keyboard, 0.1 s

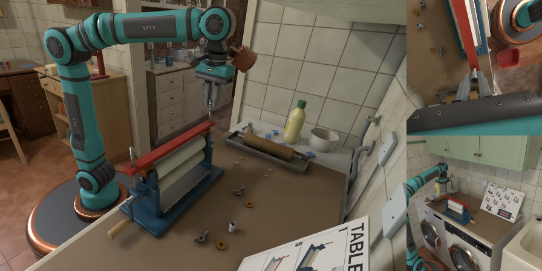R 43 241 647, 0 100 0, -82 0 58, 17. Base. Camera 510, 3 49 87, 100 -7 0

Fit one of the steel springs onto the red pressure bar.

> f10 x17
